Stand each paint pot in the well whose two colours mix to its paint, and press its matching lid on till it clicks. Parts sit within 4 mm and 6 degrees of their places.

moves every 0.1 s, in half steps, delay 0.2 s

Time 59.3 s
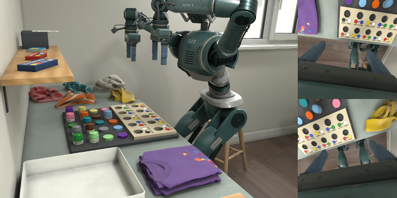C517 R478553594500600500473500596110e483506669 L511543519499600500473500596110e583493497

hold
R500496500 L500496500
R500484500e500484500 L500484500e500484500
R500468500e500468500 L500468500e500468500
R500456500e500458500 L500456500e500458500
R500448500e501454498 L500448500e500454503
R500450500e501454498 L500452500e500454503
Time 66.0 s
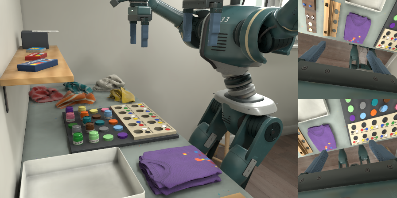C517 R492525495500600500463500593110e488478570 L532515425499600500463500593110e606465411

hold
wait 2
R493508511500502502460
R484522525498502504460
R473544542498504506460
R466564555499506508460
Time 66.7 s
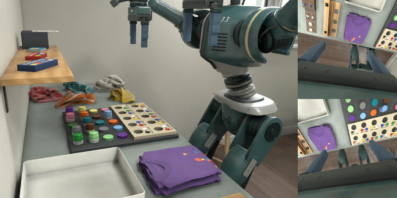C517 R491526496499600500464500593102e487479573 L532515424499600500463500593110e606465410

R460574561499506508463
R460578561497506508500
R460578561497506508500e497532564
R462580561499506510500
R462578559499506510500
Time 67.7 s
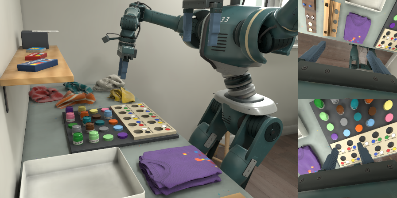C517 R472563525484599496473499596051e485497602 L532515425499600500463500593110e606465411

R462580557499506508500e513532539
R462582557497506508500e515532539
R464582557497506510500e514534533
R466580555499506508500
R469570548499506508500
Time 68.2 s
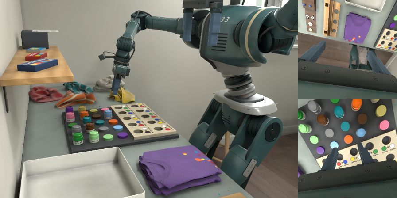C517 R460587542475597495479500598051e489509615 L532515425499600500463500593110e606465410

R475558538498504506500
R484542525498502504500
R491526515
R494512506500502502500
hold
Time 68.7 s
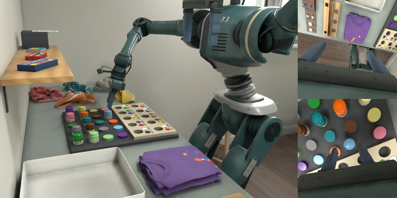C517 R454603552470595495483500598051e491515619 L532515425499600500463500593110e606465410

hold
R502500500
R502502500
R498516498
R494530498
R496540498
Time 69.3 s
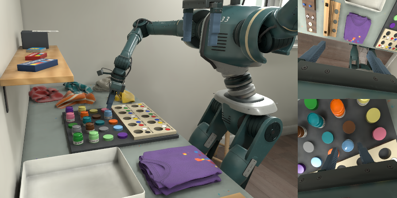C517 R453604553469595495483500599051e491516618 L532515425499600500463500593110e606465410

R498540500
R500530500
R500518500500500500480
R500508500
R502502502
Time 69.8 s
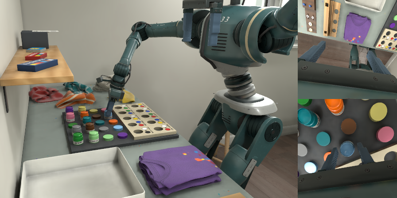C517 R453613552470595495483500599051e490519615 L532515425499600500463500593110e606465410

hold
hold
R500500500
R500500500500500500494
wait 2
R504484502
R515468507
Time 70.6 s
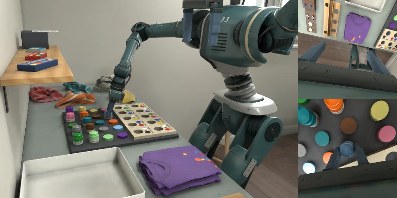C517 R453614552469595495483500599037e489520615 L532515425499600500463500593110e606465410

R540456521
R565454535e536476558
R583466544e545484561
R590484546e551498563
R594498547e559512564
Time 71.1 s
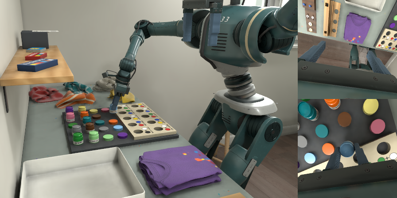C517 R461606557469595495483500599037e494516623 L532515425499600500463500593110e606465410

R592506548e563516562
R579512542e553512546
R565516535e545510535
R542518523
R523516512
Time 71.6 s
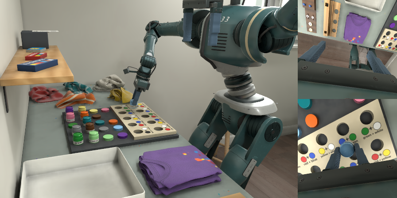C517 R486605570469595495483500599037e511518640 L532515425499600500463500593110e606465410

R508510503
hold
hold
R500500500498500500500
hold
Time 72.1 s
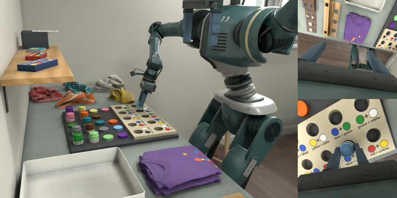C517 R490608573469595495483499599037e513519641 L532515425499600500463500593110e606465410

hold
R498500502
R498500504
R498504504
R500510502
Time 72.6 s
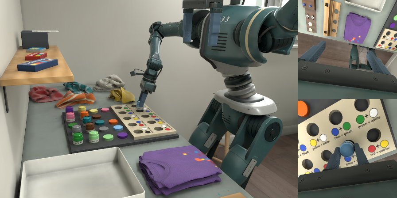C517 R490608573470595495483500599037e513519642 L532515425499600500463500593110e606465410

R500518500
R500522500
R500522500
R500518500
R502510500
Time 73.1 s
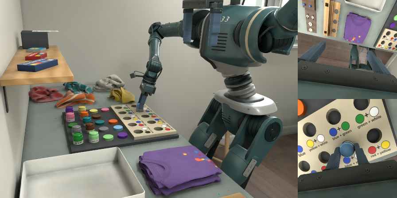C517 R490612573469595495483500599037e512520640 L532515425499600500463500593110e606465410

hold
hold
hold
R498500500500500500510
R498500500500500500507
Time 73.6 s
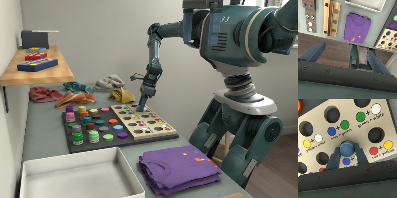C517 R490614573469595495483500599037e511521640 L532515425499600500463500593110e606465410

hold
hold
R500492498500500500508
R498476498
R486454495
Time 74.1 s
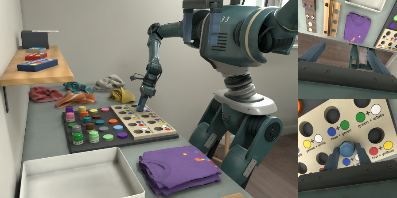C517 R490614573470595495483500599044e511521640 L532515425499600500463500593110e606465410

R467434486
R444432476
R424446469
R411464464
R405478463
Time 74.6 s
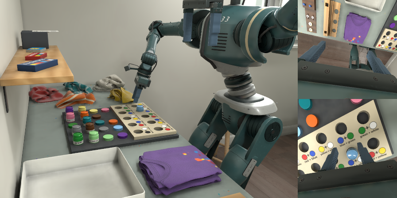C517 R479599569470595494483500599052e510517640 L532515425499600500463500593110e606465410

R403490461502500500500
R403498461e444494442
R403506461e448496440
R403510461e454500441
R405516461e455508435
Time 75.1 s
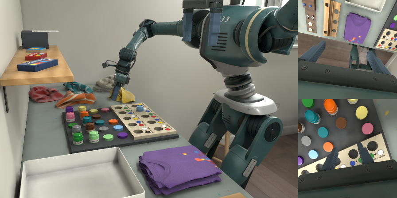C517 R456596559470595495483500599052e499516629 L532515425499600500463500593110e606465410

R405520463
R413522466
R426522471
R446522480
R467518488
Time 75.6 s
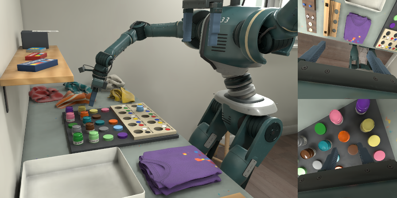C517 R430601548470595495483500599052e486519609 L532515425499600500463500593110e606465411

R486512495
R494504498
hold
R500500500
hold
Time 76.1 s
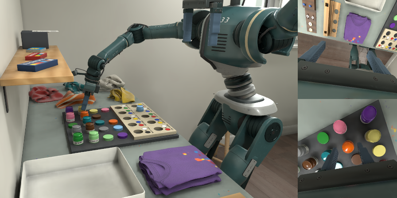C517 R425604546470595495483500599052e485521604 L532515425499600500463500593110e606465411

R500508502
R502524500
R502536500
R502542500
R500536500
R500526500
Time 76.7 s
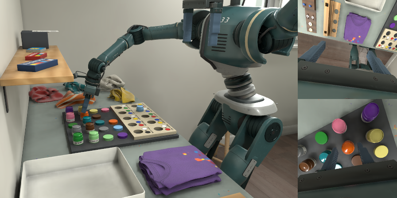C517 R426609546470595495483500599052e484524603 L532515425499600500463500593110e606465411

R500512500500500500480
R502506502
hold
hold
hold
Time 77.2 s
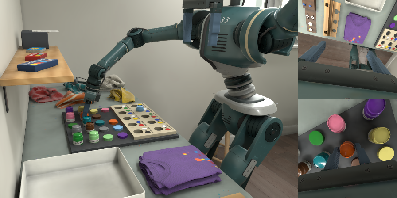C517 R426614546470595495483500599038e484526602 L532515425499600500463500593110e606465411

R500500500500500500494
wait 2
R502482502
R508462505
R523440518
R543430535
R562440550
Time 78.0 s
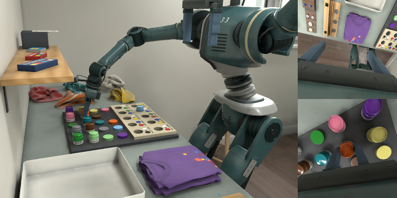C517 R427609547470595495483500599037e486522606 L532515425499600500463500593110e606465411

R576458559e544466583
R585476564
R585488566
R587500568
R585506568
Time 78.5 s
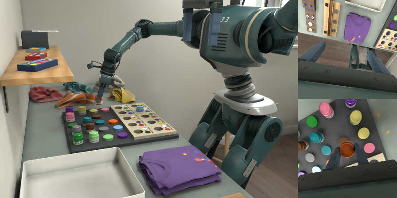C517 R445596562469595495483500599037e498515628 L532515425499600500463500593110e606465411

R585514566
R585518566
R583524566
R581530562
R570534553
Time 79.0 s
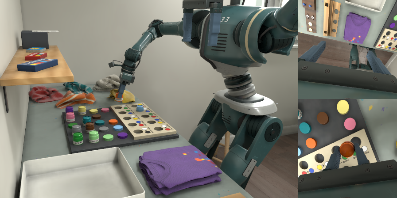C517 R466599578469595495483500599037e514516643 L532515425499600500463500593110e606465411

R555534542
R534528528
R517522515
R506512506
hold
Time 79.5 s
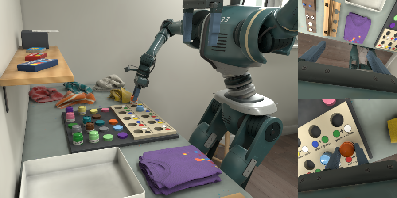C517 R482607591470595495483500599037e530515650 L532515425499600500463500593110e606465411

hold
hold
R498504498
R498510498
R500516500
R500520502
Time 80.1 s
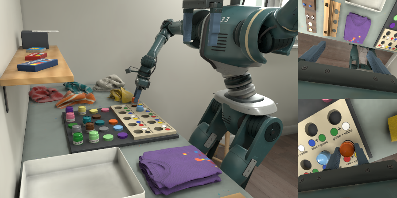C517 R482609592470595495483500599037e529515650 L532515425499600500463500593110e606465411

R500520502
R500518500
hold
hold
R500500500
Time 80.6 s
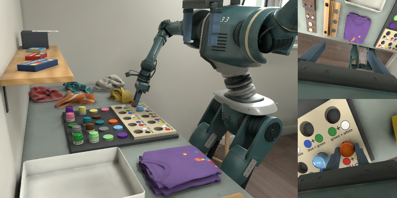C517 R483614592470595495483500599037e526516649 L532515425499600500463500593110e606465411

hold
R500500500498500500510
R500500500498500500507
R500500500500500500500
hold
R500498500500500500508
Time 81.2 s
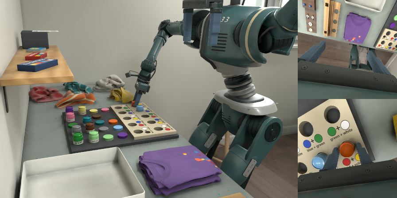C517 R483614592470595495483500599044e526516649 L532515425499600500463500593110e606465411

R498484498
R492466497
R473446490
R452434479
R430440471
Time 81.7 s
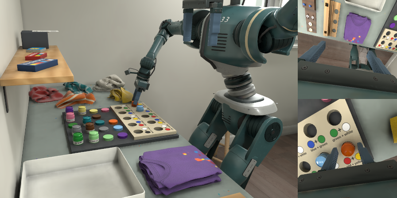C517 R480607591470595495483500599052e528515650 L532515425499600500463500593110e606465411

R415456466
R407472463
R405482463e425498457
R403490461
R403494461
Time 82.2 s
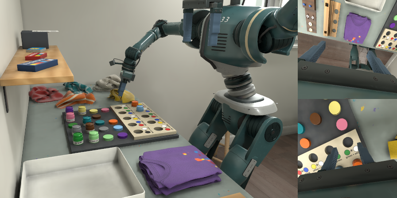C517 R461597583470595495483500599052e519516645 L532515425499600500463500593110e606465411

R405504461
R403508461
R405514463
R409518464
R422524470
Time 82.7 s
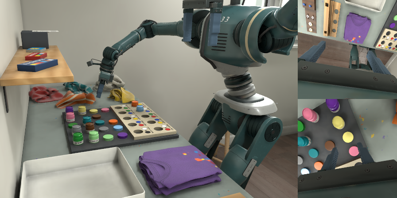C517 R433597571470595494483501599052e497517626 L532515425499600500463500593110e606465411

R436526475
R459524485
R479518493
R492510499
hold
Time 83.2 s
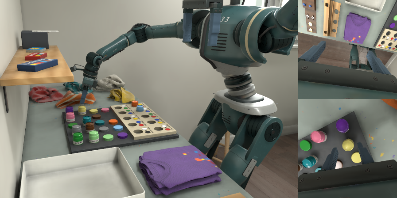C517 R419603565470595494483501599052e489521614 L532515425499600500463500593110e606465411

hold
hold
R502516500
R502530500e495508490
R500540500502500500500e493512482
R498538500
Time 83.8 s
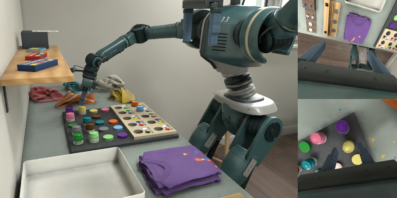C517 R418605565470595494483501599052e488522613 L532515425499600500463500593110e606465410

R502532500
R502520502500500500480
hold
R502502500
hold
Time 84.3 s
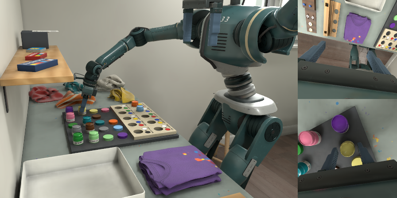C517 R418614565470595495484500599046e488526610 L532515425499600500463500593110e606465410

hold
hold
R500500500500500500494
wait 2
R502486500
R510468497
R533450490
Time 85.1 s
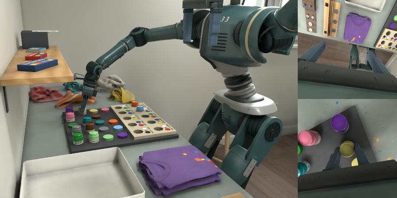C517 R419613565470595495483500599037e488526610 L532515425499600500463500593110e606465410

R559444480
R580454472
R592470469
R596488469
R598496467
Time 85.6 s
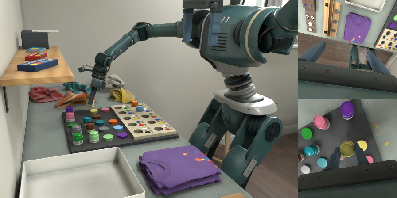C517 R435601560469595495483500599037e492519619 L532515425499600500463500593110e606465410

R598504465
R598510467e502504504
R598516467e498510496
R594520467e493514488
R580522472e491516485
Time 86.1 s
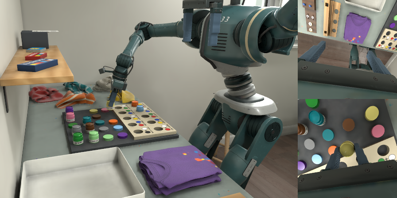C517 R458602552469595495483500599037e493519622 L532515425499600500463500593110e606465410

R565522479e491516483
R543520485
R524518492
hold
R502504500
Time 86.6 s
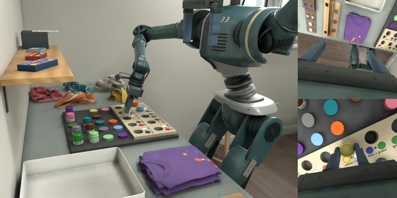C517 R476608546470595495483500599037e491524617 L532515425499600500463500593110e606465411

hold
R500500500
hold
R500504498
R502510498
R500516500
R500520500
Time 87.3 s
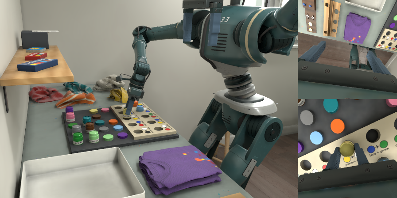C517 R476609546470595495483500599037e491525617 L532515425499600500463500593110e606465411

R500520500
R500518500
hold
R500502500
hold
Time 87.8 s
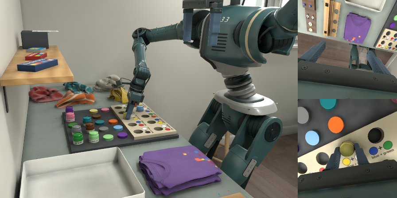C517 R476614546470595495483500599037e491527616 L532515425499600500463500593110e606465411

hold
R500500500498500500510
R500500500498500500507
R500500500500500500500
hold
R500492500500500500508
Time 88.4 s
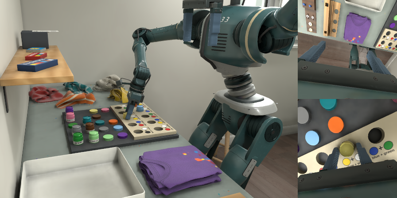C517 R476614546470595495483500599044e491527616 L532515425499600500463500593110e606465411

R498478498
R483458493
R463440487
R442440478
R424454471
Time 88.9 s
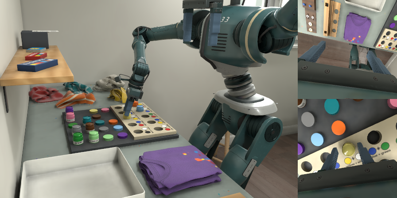C517 R473606544470595494483500599052e491523617 L532515425499600500463500593110e606465411

R411472466
R407488465
R405498463e476496446
R407508465
R413514468500500502500
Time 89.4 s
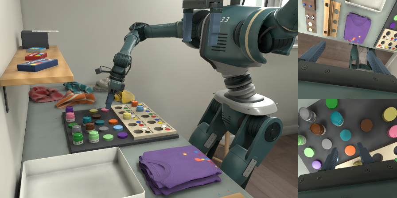C517 R450599535470595495483500599052e485520607 L532515425499600499463500593110e606465411

R428520473
R448518480
R469516490
R486512495
hold
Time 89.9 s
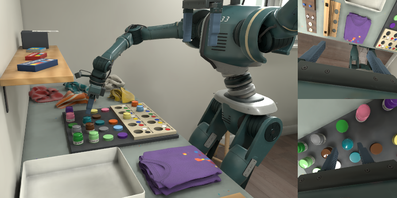C517 R433603529470595495483500599052e482523595 L532515425499600500463500593110e606465410

hold
hold
R500516502
R500532500
R500544500
R500542500
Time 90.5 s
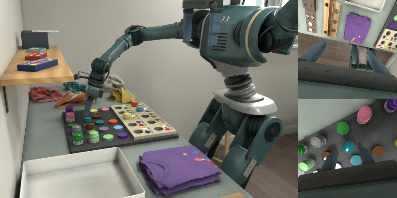C517 R433605529469595494483500599052e482524594 L532515425499600500463500593110e606465410

R500532500
R500518500500500500480
R502508500
hold
R502500500
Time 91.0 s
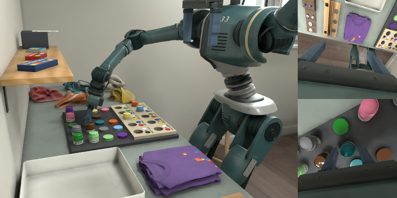C517 R433614529469595495483500599046e482529591 L532515425499600500463500593110e606465410

hold
hold
R500500500500500500494
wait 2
R502482502
R509462507
R524442526
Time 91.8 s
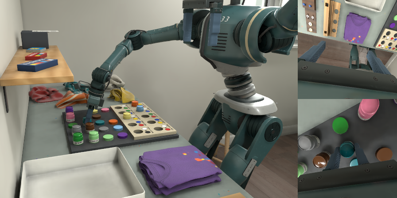C517 R433614529470595495483500599036e482528592 L532515425499600500463500593110e606465410

R543434543
R560444560
R573464571
R578484577
R578496577e544484581
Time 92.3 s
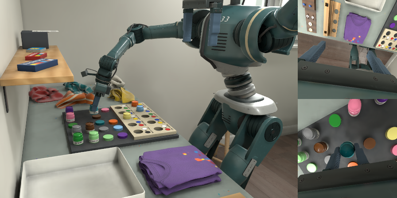C517 R441600537469595494483500599036e485521606 L532515425499600500463500593110e606465410

R578510577
R575522573
R565534561
R550542549
R528536528
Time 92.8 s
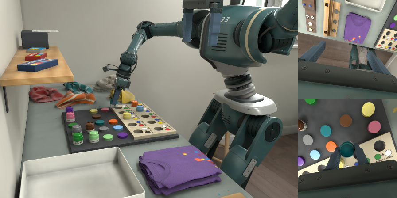C517 R461600557469595495483500599036e497518627 L532515425499600500463500593110e606465410

R513528513
R504516504
hold
hold
hold
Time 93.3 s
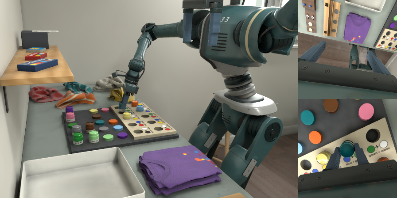C517 R469609565469595495483500599036e502521632 L532515425499600500463500593110e606465411

R498504498
R498508498
R500516500
R502520500
R500520500
R500518500
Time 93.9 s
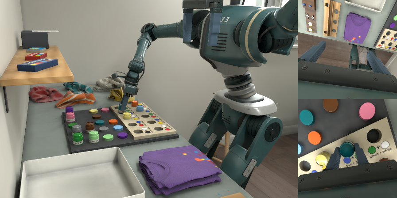C517 R469611564470595495483500599036e501522631 L532515425499600500463500593110e606465411

hold
hold
hold
R498500500500500500510
R498500500500500500507
